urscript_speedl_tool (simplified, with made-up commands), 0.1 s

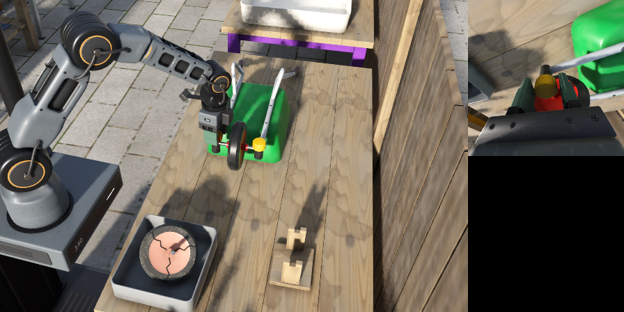R -45 868 1031, 0 100 0, 39 0 92, 44. Camera 1026, 1 68 74, 100 -1 0

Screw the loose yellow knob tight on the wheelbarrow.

speedl(in_tool([0.000, 0.001, -0.005, -0.01, 0.00, -2.15]), a=5)
rq_move(137)
